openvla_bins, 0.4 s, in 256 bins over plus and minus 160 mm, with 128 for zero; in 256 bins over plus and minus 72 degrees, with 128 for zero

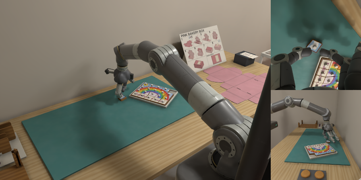R -80 19 1460, -5 79 62, 29 -58 76, 21, tips 0 -24 158, 30 122 159, 0 21 160, -30 124 158. Base. Camera 806, 0 -86 -51

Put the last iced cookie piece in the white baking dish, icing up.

128 133 131 128 128 128 20 128 132 128 128 128 128 128 124 128 128 128 128 128 128 128
